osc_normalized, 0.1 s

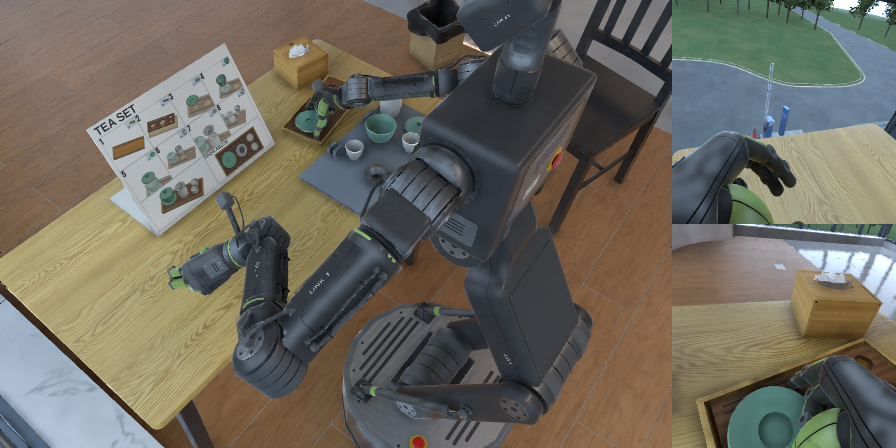R 619 -210 26, 28 35 -89, 79 -62 0, 70, tips 15 -11 123, 15 104 124, 6 43 74, -10 40 66, -21 39 60. L 442 402 155, 71 -4 -70, -6 -100 0, 31, tips 15 -24 124, 24 -70 125, 6 -70 125, -10 -40 66, -21 -39 60. Base. Camera -215 751 1158, 38 -49 -78, -78 -62 1

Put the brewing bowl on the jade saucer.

[-0.005, -0.004, 0.019, 0.000, 0.000, 0.000, -0.45, 0.000, 0.000, 0.000, 0.000, 0.000, 0.000, 0.000, 0.000, 0.000, 0.000, 0.000, 0.000, 0.000, 0.000, 0.000, 0.000, 0.000, 0.000, 0.000, 0.000, 0.000, 0.36, 0.000, 0.000, 0.000, 0.000, 0.000, 0.000, 0.000, 0.000, 0.000, 0.000, 0.000, 0.000, 0.000, 0.000, 0.000, 0.000, 0.000, 0.000]
